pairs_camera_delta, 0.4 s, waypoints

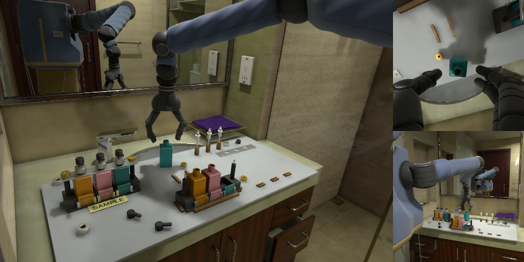R -123 19 1022, -6 93 37, -98 2 -20, 75, tips 0 -49 177, 15 48 178, -15 48 178. Base. Camera 1348, 6 -93 -37

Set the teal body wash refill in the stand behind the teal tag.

position x=-1 y=+13 z=+4 rotation rx=+0.0 ry=+0.1 rz=+0.0 grip=-10 thumb thumb_x=+0 thumb_y=+5 thumb_z=-6 index index_x=+0 index_y=-5 index_z=-5 middle middle_x=+0 middle_y=-5 middle_z=-5 | base forward=+0 left=+0 turn_left=+0.0
